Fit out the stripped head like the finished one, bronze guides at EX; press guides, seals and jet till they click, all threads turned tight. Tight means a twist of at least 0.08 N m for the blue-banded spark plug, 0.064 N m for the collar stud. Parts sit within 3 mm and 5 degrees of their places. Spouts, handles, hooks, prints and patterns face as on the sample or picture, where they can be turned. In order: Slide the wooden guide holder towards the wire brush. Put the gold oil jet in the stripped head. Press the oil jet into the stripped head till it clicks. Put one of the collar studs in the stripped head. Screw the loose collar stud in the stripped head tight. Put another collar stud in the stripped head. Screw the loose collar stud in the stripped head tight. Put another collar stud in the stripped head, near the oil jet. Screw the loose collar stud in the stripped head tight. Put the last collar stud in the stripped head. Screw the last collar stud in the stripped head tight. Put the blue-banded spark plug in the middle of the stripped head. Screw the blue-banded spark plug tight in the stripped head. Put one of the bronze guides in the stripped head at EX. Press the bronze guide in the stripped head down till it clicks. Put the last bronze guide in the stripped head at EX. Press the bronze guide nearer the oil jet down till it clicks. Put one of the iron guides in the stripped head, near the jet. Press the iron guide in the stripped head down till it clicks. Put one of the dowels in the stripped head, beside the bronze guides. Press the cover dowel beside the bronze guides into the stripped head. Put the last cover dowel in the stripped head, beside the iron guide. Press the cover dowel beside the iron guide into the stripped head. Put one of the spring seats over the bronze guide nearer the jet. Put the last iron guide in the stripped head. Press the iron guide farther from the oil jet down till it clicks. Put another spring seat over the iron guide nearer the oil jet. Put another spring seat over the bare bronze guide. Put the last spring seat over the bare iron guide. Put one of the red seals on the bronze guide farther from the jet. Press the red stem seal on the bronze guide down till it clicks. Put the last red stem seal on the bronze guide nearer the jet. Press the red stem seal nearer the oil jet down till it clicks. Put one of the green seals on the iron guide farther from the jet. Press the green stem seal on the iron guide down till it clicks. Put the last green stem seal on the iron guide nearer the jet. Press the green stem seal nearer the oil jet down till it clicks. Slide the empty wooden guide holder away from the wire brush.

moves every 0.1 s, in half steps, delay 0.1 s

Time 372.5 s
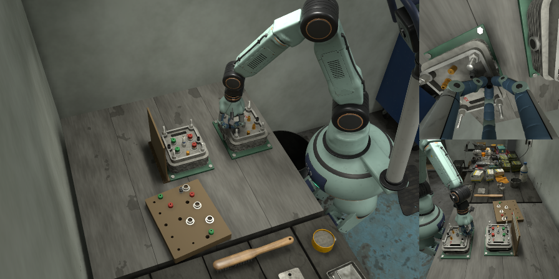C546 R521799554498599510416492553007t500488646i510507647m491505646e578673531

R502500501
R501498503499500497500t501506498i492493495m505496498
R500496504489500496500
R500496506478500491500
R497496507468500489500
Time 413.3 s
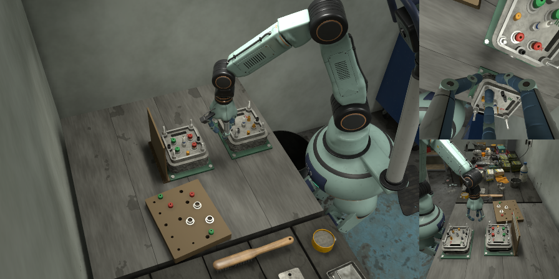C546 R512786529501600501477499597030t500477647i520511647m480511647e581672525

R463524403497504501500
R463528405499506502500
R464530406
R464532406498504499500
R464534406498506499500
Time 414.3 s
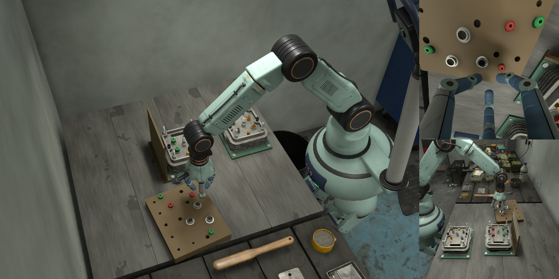C546 R493802478501600501486499599031t500477647i520512647m480512647e558690505

R493518484
hold
hold
hold
hold
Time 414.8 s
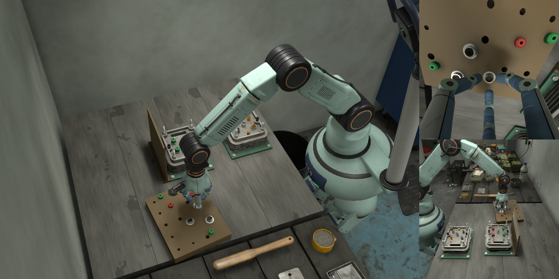C546 R491807473500600500487500599031t500477647i520512647m480512647e555694502

R499518502
R501532503t500506500i495497500m505497500
R502524501
Rt500506500i495497500m505497500
Rt500506500i495497500m505497500
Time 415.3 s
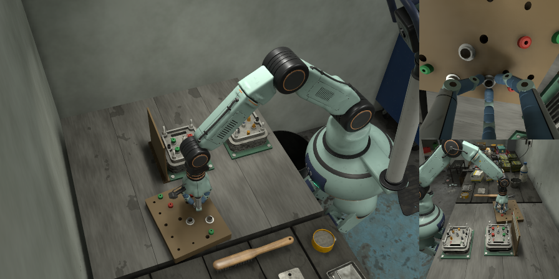C546 R491811473500600500487500599022t500482647i517510647m483509647e553696502

Rt500506500i495497500m505497500
Rt500502499i498499499m502499499
Rt500504497i494496496m507496496
Rt500506496i492495495m508495495
Rt500506497m508496496
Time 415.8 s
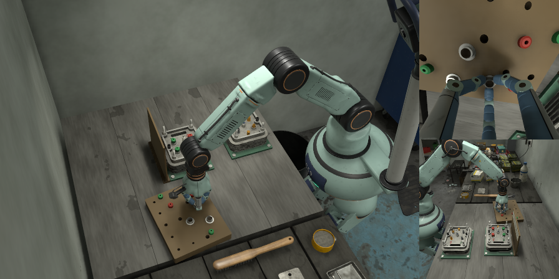C546 R491811473500600500487500599017t500485647i515509647m486508647e553696502

hold
hold
R506482513
R515464532
R528458559500506500500
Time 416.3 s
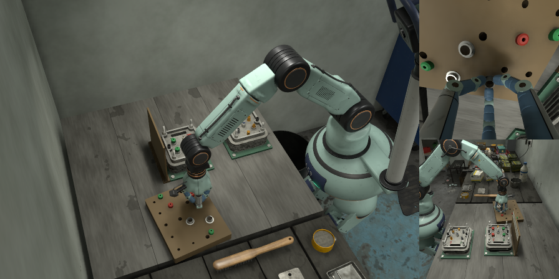C546 R492809475500600500486500599016t500485647i514508647m486508647e554695502

R540460583500514500500
R545466593498522499500
R546472596496528499500
R546474596496532499500
R547474598496532499500
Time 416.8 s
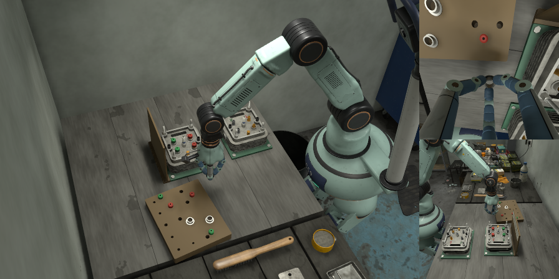C546 R503799498500600497505503600016t500485647i514508647m486508647e566682514

R546474596496530499500
R546472596496530499500
R545472598497532497500
R545474598497532497500
R546474596497530497500
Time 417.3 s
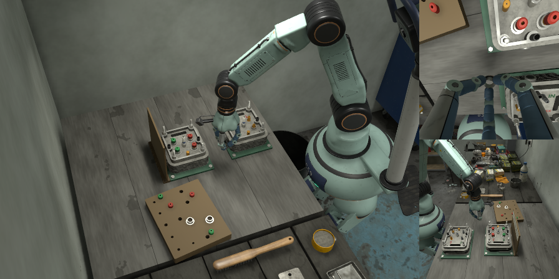C546 R516792525499600492535508593016t500485647i514508647m486508647e580672525

R546474594499530497500
R542478590500530496500
R536484581501530496500
R526510553501524496500
R513534527501518496500
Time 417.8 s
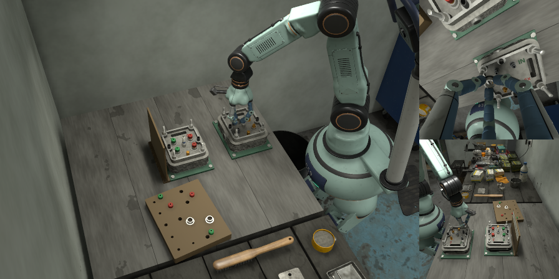C546 R527787549498600490560509580016t500485647i514508647m486508647e589669529

R503548510
R500546504
R500528500
hold
hold
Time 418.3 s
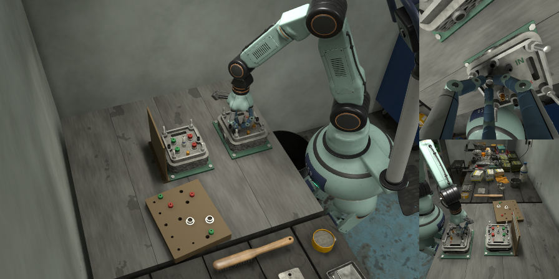C546 R528796551499600491564507576016t500485647i514508647m486508647e583671532

hold
R500502500
R501506498
R499510497
R498514499
R500516500
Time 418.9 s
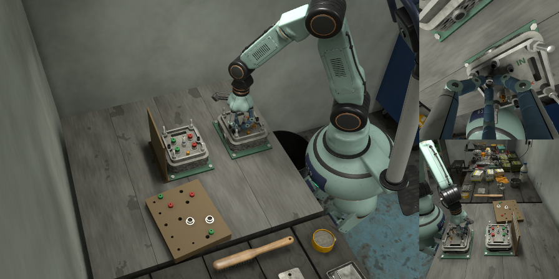C546 R528798551499600491564507576016t500485647i514508647m486508647e582671532

R502516501500502500500
R502514501
R499514502
R499512502
R500508500
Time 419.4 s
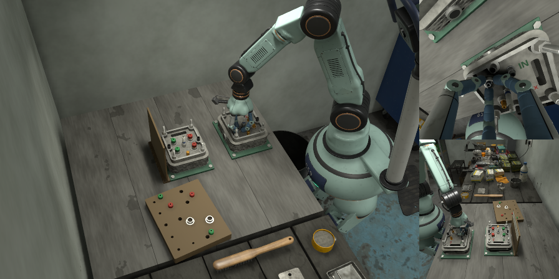C546 R528802551499600491565507576016t500485647i514508647m486508647e579673533

R501506498t500505498i495496497
R499504497t500504498i496497498m506498497
R498502499t500501499i499499499m502499499
Rt500499500i501500500m499500500
Rt500497500i503501500m497501500
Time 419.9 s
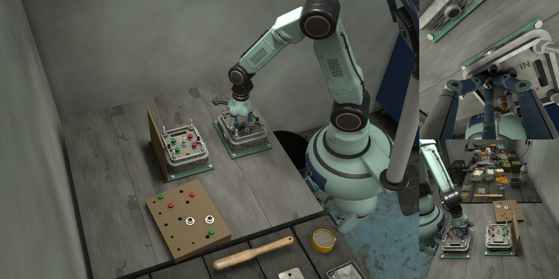C546 R528803551499600491565507576016t500484647i514509646m485508647e578673533

Rt500497500i504502500m497502500
hold
Rt500499500m497502501
Ri505502502m496502501
Ri506502502m495502501
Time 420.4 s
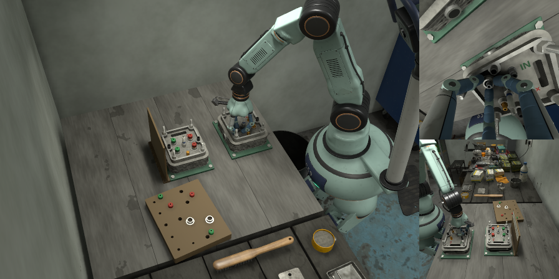C546 R528803551499600491565507576019t500481647i513509645m485509646e578673533

Ri507502502
Ri507502502m494503502
Ri508502502
Ri509503502m493503502
R499502502502500501500
R499500502509504499500i510503503m492503503
R499500502516510498500i511503503m491503503
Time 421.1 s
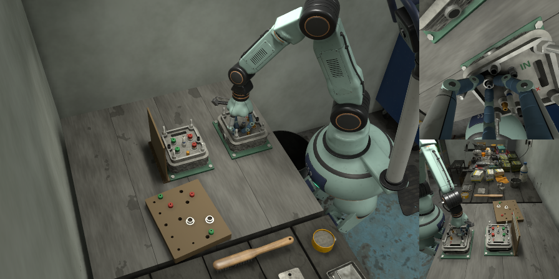C546 R528803551499600492565507576020t500481647i514509645m485509646e578673533

R499500502513508499500i511504503
Rm491503503
Ri510505503
hold
Rm491503502
